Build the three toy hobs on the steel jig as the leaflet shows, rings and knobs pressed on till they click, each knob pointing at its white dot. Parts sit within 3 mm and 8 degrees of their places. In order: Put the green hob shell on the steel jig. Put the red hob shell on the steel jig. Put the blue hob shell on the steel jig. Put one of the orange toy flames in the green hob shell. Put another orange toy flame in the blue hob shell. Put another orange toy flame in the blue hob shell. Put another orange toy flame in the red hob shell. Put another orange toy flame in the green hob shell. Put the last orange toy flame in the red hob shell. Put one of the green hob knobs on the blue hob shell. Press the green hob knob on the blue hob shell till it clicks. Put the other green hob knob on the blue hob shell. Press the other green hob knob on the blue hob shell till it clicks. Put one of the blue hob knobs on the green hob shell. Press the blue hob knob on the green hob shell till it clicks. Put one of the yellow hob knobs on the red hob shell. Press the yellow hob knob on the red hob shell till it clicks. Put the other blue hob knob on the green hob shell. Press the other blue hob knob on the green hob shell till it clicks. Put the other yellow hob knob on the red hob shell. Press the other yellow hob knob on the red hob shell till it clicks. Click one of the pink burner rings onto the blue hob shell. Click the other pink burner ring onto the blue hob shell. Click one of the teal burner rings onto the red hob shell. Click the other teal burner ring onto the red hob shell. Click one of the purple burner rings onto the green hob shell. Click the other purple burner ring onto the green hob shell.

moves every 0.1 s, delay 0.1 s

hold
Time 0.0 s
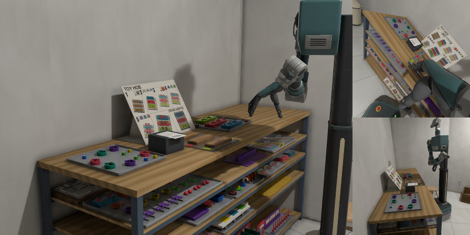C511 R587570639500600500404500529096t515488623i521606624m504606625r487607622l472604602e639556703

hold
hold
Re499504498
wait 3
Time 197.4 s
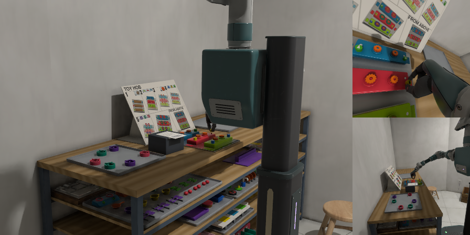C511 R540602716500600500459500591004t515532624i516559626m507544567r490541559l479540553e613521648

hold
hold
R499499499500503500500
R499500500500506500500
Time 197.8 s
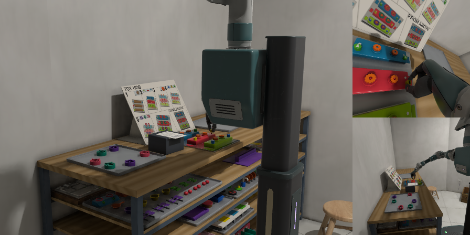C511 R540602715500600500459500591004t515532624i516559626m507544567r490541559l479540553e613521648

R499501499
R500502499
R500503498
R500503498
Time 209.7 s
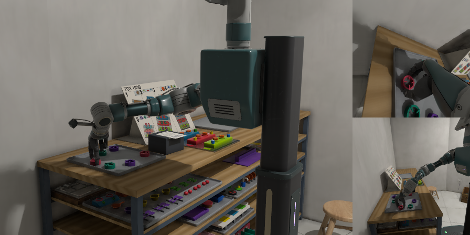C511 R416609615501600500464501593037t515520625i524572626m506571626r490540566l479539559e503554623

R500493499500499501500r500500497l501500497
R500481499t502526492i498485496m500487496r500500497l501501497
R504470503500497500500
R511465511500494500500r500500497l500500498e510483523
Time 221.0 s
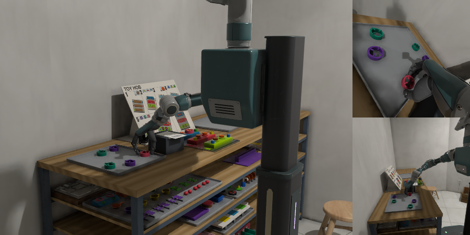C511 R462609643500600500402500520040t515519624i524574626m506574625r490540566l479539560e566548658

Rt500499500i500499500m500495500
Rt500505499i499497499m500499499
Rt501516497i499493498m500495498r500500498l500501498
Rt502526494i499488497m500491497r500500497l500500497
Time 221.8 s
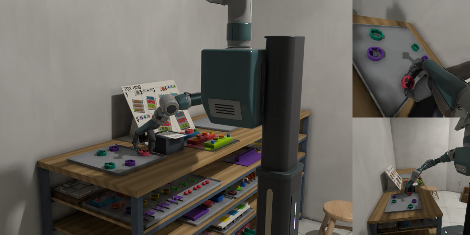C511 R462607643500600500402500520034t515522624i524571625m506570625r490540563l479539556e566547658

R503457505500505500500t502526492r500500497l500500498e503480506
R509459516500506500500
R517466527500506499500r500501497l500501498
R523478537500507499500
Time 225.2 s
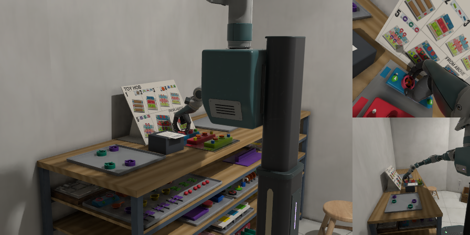C511 R503604711499600500418499557033t514522624i524570625m506569625r490543556l478542551e592534657

R501509498
R501512498
R501515498
hold
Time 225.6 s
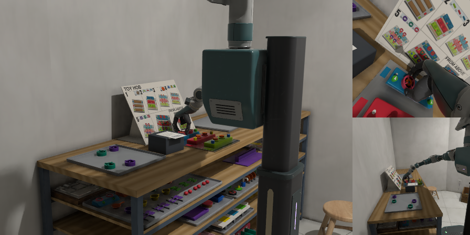C511 R503604711499600501418498557033t514521624i524569625m506569624r490543556l478542551e592534657

hold
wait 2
R501508498
R501502498
R501498498
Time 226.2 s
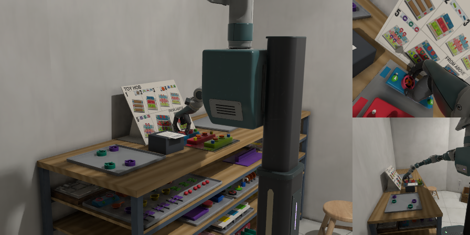C511 R503604711499600501418499557033t514521624i525569625m506569624r490543556l478542551e592534657

R501496497
R500495497
hold
hold
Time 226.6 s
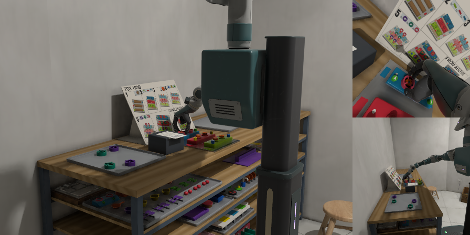C511 R503603711500600500418500557033t514521624i525570625m506569625r490543556l478542551e593534657

hold
R500499498t503527492i498486496m500488496
R500501498t501510498i499495499m500496499
Rt500499500i500501500m500501500
Rt500499500i500501500m500501500
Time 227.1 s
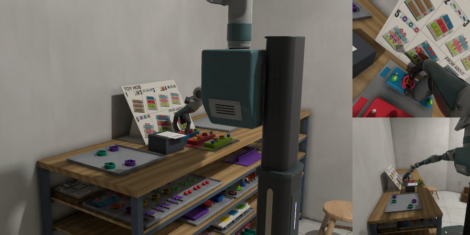C511 R503603711500600500418500557035t514521624i525571626m506570625r490543556l478542551e593534657

Rt500499500i500502500m500501500
Rt500498500i500502500m500502500
Rt500495500i500505500m500506500r500499501l500499501
R500497498t501493500i500507500m500509500r500498504l500498504
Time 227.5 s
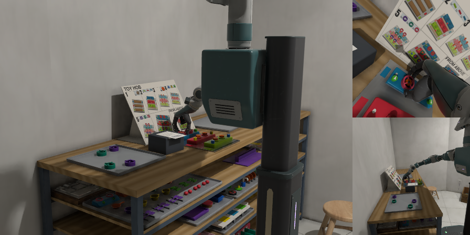C511 R503604711500600500418500557040t514518624i525573626m506572625r490543556l478542551e593534657

R500486498t501496500i499506500m500506500r500499503l500499503
R498473495r500499506l501499505
R489467482r500499505l501499504
R480469468r500499505l501499504
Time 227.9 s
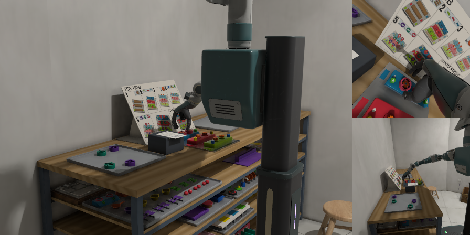C511 R502596709500600500418500557052t515513624i524580626m506579625r490541562l479540556e594532657

R473473460t500501500r500500502l500500502
R471479456r500500502e489498504
R470486454l500500501e485498505
R470491453e482503505
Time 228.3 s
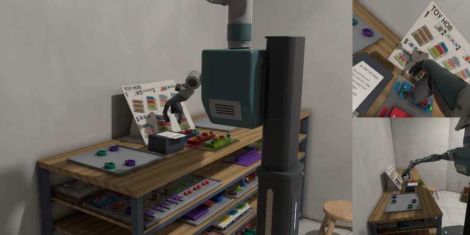C511 R491586692500600501418500557051t515514624i524580626m506579625r490540566l479539559e592530657

R470496452
R469499452
R469500452
R469500452500499500500
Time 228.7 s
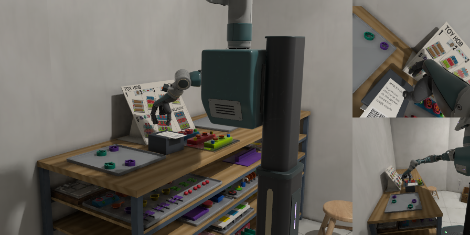C511 R478585673500600500418500557051t515514624i524580626m506579625r490540566l479539560e583533659

R470500452
R470501452e462508501
R470503452
R470505453
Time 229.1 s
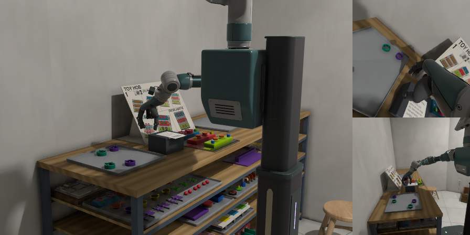C511 R465585653500600500418500557051t515514624i524580626m506579625r490540566l479539560e568538660

R470508453
R470509453
R470510453e456513487
R470511453e455511484
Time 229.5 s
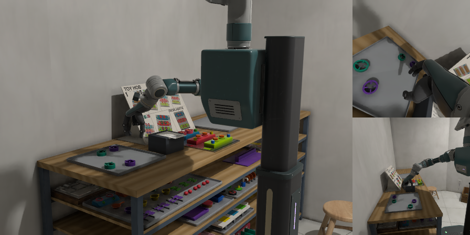C511 R452589633500600500417500556051t515514624i524580626m506579625r490540566l479539560e549544657

R470511454e455511480
R471512454500499500500
R472514456
R475517460
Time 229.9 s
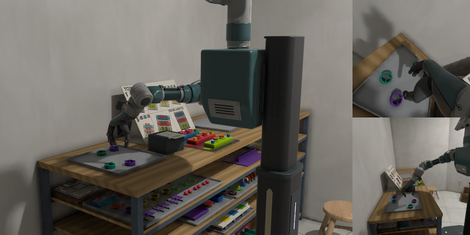C511 R439594613500600500417500556051t515514624i524580626m506579625r490540566l479539560e530549649

R483520471
R491520483
R497514493e496504495
hold
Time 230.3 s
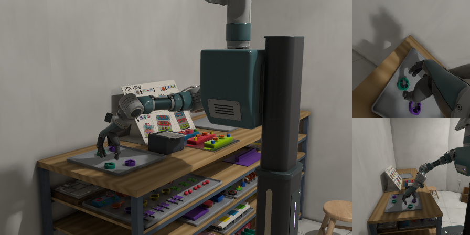C511 R432602603501600500417501556051t515514624i524580626m506579625r490540566l479539560e520555640

hold
hold
R501506500
R501513500
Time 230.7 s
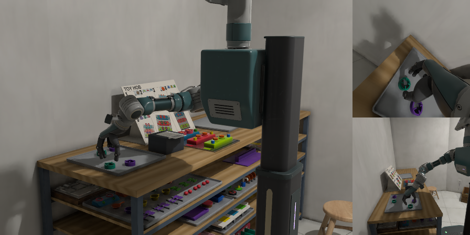C511 R432603603500600500417500556051t515514624i524580626m506579625r490540566l479539560e520555640

R501516500
R501513499
R501507498
hold
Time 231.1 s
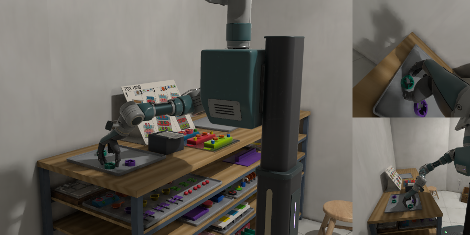C511 R432609603500600500417500556051t515514624i524580626m506579625r490540566l479539560e521557639

R500500499
R500500499
Rt500503500i500497500m500497500
Rt500505500i500495500m500495500
Rt500505500i500495500m500495500
Rt500505500i500494500m500495500
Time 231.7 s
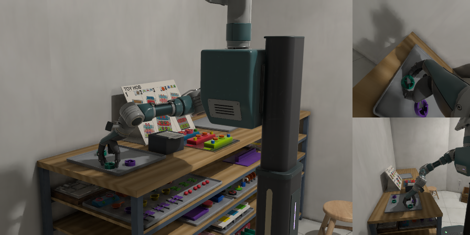C511 R432609603500600500417500556044t515517624i524576626m506576625r490540566l479539560e521558639

Rt500504500i500494500m500495500
Rt500504500i500494500m500495500
Rt500499500i500499500m500495500
Rt501509498i499495499m500497499r500500499l500500499
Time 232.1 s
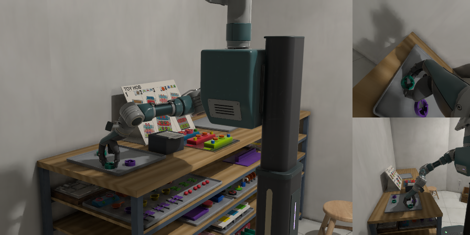C511 R432609603500600500417500556037t515519625i524571626m506571626r490540566l479539560e521558639

Rt501520495i499491497m500493497r500500497l501500497
Rt502528492i499487496m499490495
R500498499t502526493m499489496r500500497l501501497
R500487499t502522494i498488497m500490497r500500497l501500497
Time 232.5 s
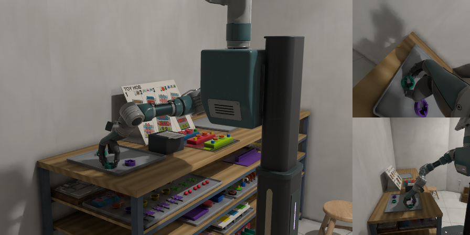C511 R432609603500600500417500556034t515521624i524571625m506570625r490540563l479539557e521558639

R501474500501499500500t501518496i498490498m500492498r500500497l500500498
R508467507501498500500r500500497l500500498
R516467516500497500500r500500497l500500498e516481520
R525474526499496500500t501519496i499489498l500501498e529482526
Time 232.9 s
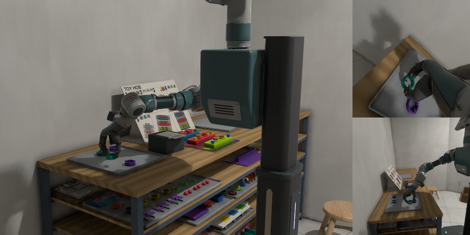C511 R434599606500600500416500554034t515521624i523571625m506570625r490540560l479539554e521554642

R532483533500495499500t502522495i499487497m500490497r500501498l500501498e540486527
R536488536500495499500t501519496i499489498m500492498e547488526
R536488537500496500500t501518496r499501498l500501499e550486523
R536488536500496500500r499501499l500501499e551485519
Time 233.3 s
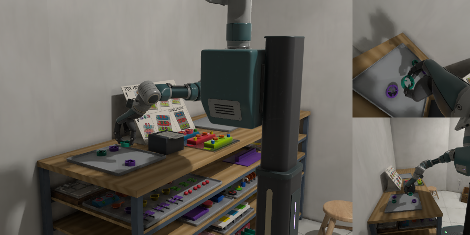C511 R448591620500600500412500548034t515521624i524571626m506570625r491541558l479540552e537547653

R535488536500495500500e552484515
R535489537500495499500e551485511
R536491537500496499500r500502499e553483508
R536493537499496500500
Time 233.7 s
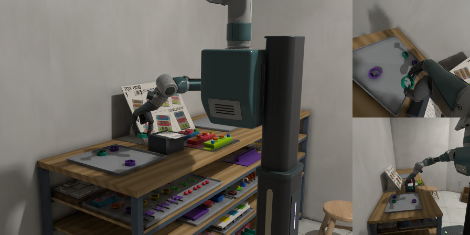C511 R463586637500600501409500542034t515521624i524571626m506570625r490541557l478541551e560541660

R536494537499496500500
R537497537500495500500
R537498538500495500500m500492497
R536499538500496500500
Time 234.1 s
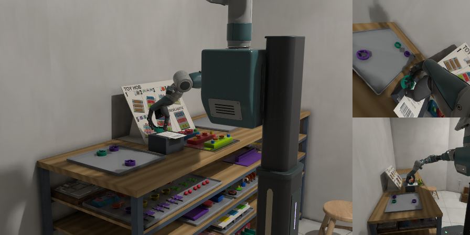C511 R479585653500600500407500536034t515521624i524571626m506570625r490543556l478541551e582534660

R536499538500496500500t501521495i499488497m500491497
R536500537500496500500t502524494i499487497m500490497
R537500537500496500500t501521495i499488497m500491497
R537501537500496500500t502523494i498487497m499490497
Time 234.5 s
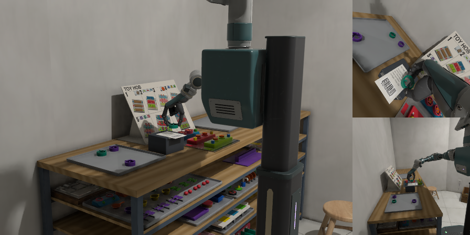C511 R495585670500600500405500530034t515521624i524571626m506570625r490543556l478541551e598528655

R536503538500495500500t502526493i498486496m499489496
R536507537500495500500
R536510537500496500500
R536513536501496499500
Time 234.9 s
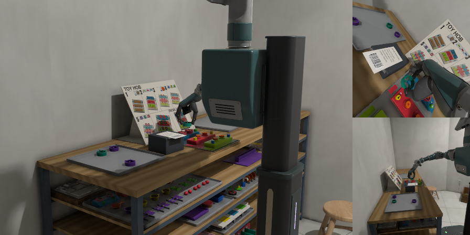C511 R510587687500600500403500524034t515521624i524570625m506570625r490543556l478541551e608523651

R535515535501495499500
R534517534500495500500
R531517531500496500500
R523516523501497500500
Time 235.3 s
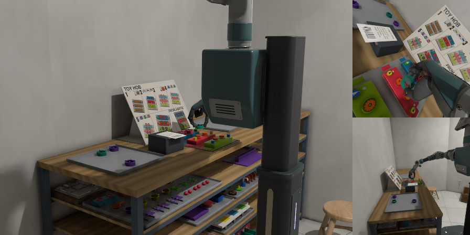C511 R525594702500600499402500518034t515521624i524570625m506570625r490543556l478541551e610523650

R515514514501498500500
R507509506
hold
R500500498
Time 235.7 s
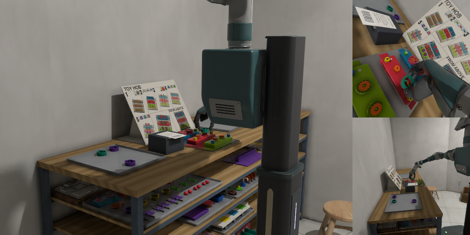C511 R531599708500600500401500515034t515521624i524570625m506570625r490543556l478541551e608524651

R500499498
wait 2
R499501499
R499504500
R499506499
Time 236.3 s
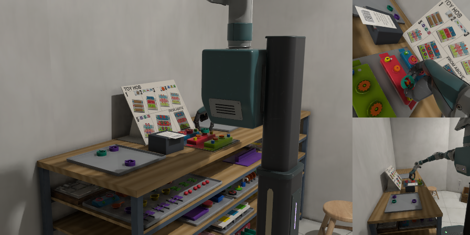C511 R531600708500600500401500515034t515521624i524570625m506570625r490543556l478541551e608525651

R500507499
R501507499
R501506498
R500503498
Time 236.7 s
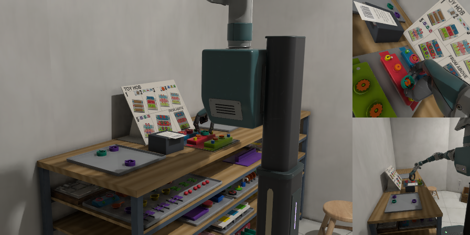C511 R531603709500600500401500515034t515521624i524570625m506570625r490543556l478541551e607526651

hold
hold
R499502498t504533489i497483495m500486495
R500503498t504535488i497482495m500485495
R500506498
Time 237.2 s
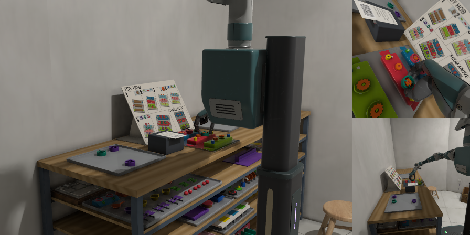C511 R531604709500600500401500515034t515521624i524570625m506569625r490543556l478541551e607526651

R500509498
R500511498
R500514498
R500514498
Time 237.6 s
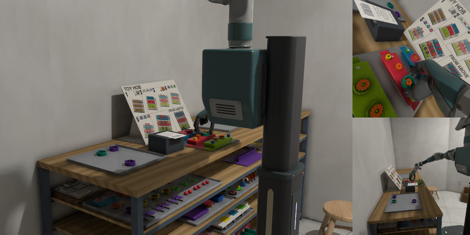C511 R531604709499600501401499516033t515522624i523570625m506569625r490543556l478541551e606527652

hold
hold
R500512498
R500507498
R500501498
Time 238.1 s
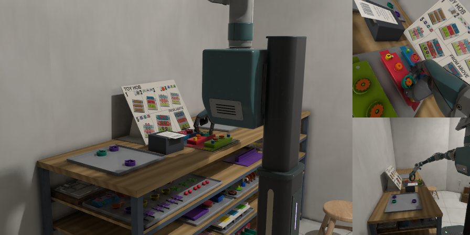C511 R531605709499600501401499516033t514521624i523570625m506569624r490543556l478541551e606527652

R500498498
R500495498
R500495498
Rt503528491i499485496m500488495
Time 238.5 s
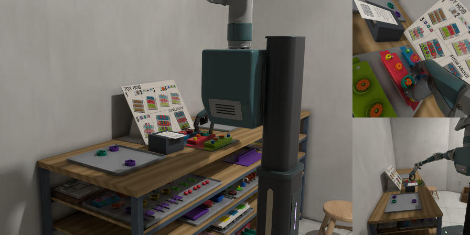C511 R530604709500600500401500515033t515522624i523570625m506569625r490543556l478541551e607526651

R500497498t502525493i499486497m500489496
hold
hold
hold
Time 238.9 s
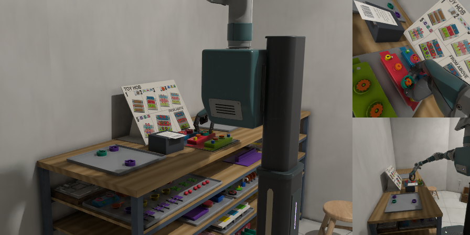C511 R531603709500600500401500515034t515521624i524570626m506569625r490543556l478541551e607526651

R500501499t501513497i499493498m500494498
R500503498t500501500i500501500m500499500
R500503498t500499500m500501500
Rt500499500i500502500m500502500
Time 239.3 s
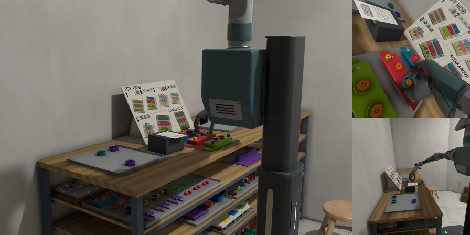C511 R531604709500600500401500515036t515519624i524571626m507570625r490543556l478541551e607526651

Rt500499500i500502500m500503500
Rt500498500i500503500m500503500
Rt500493500i500507500m500508500r500499504l500500502
R500496499t500495500l500499503
R499485498r500498507l501498506
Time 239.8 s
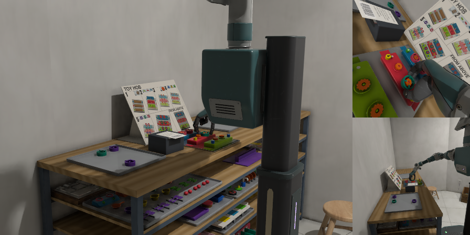C511 R531604709500600500401500515044t515516624i524576626m507575625r490543557l478541551e607526651

R496473496r500500504
R481472488t500501500r500501503l500500503
R464477479r500500502l500500502
R454481473l500500502e487503508
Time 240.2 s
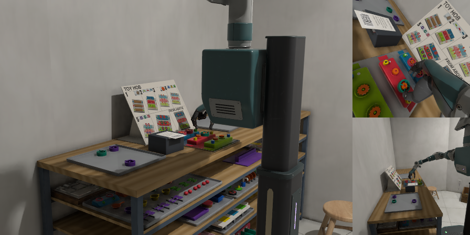C511 R527596707500600500401500515052t515513624i524580626m507580625r490542563l479540557e608524651

R453482473e485502508
R453483473r500499501
R453486472
R452489471r500499501
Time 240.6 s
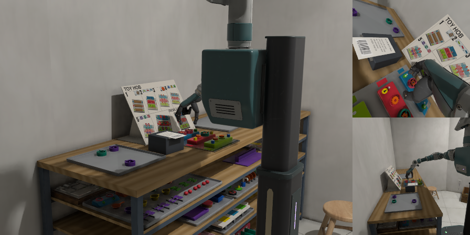C511 R507588696500600500401500515051t515514624i524580626m507580625r490541565l478540559e602526654

R451492471500501500500
R451495471
R451497471e465506509
R452499471
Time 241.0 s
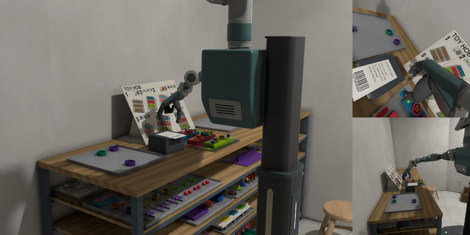C511 R487585684500600500401500516051t515514624i524580626m507580625r490540566l478540559e589530659

R452499471
R452500471
R451501471
R451504471
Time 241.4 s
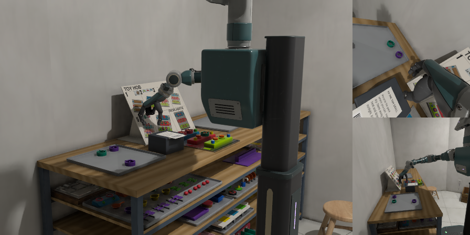C511 R466585672500600500401500516051t515514624i524580626m507580625r490540566l478540559e571533661

R452506472e454507496
R453509472e454506493
R453511472e453507490
R453514472
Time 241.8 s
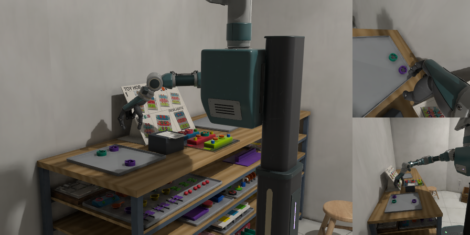C511 R445587661500600499401501516051t515514624i524580626m507580625r490540566l478540559e551536660

R454515472501501501500
R456517473
R461520476
R473522483
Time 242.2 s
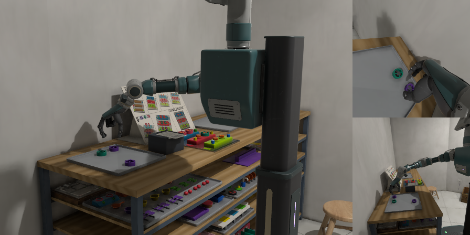C511 R424594649500600500401500517051t515514624i524580626m507580625r490540566l478540559e531540653

R486522490
R495514496
hold
hold
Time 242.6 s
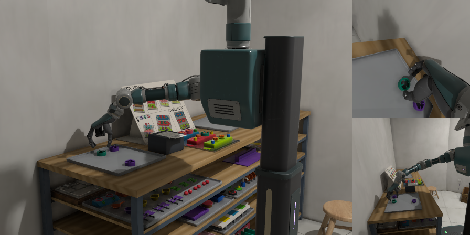C511 R416603645500600500401500517051t515514624i524580626m507580625r490540566l478540559e523544647

hold
R501507499
R501513499e496504497
R501515499e497504497
